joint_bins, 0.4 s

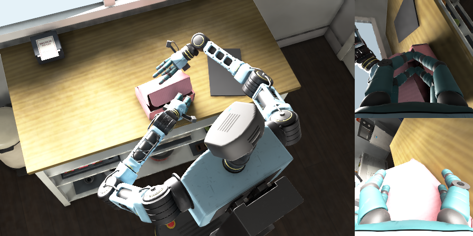R joints 54 25 -48 50 108 -71 60, 603 -93 119, 7 85 -53, 56 -47 -68, 110, tips 19 -63 131, 19 63 131, -19 63 131, -19 -63 131. L joints 35 24 -66 110 31 -47 18, 442 -112 120, 41 -71 -57, -34 46 -82, 0, tips 18 5 131, 19 -8 130, -19 -4 129, -19 9 131. Torso joints 707. Base. Camera -146 391 1600, 33 -27 -91, -54 -84 5

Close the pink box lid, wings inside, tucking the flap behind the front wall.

116 139 131 154 124 148 132 250 128 128 128 128 128 128 128 128 128 128 128 128 136 130 126 115 150 139 111 0 128 128 128 128 128 128 128 128 128 128 128 128 128 128 128 128
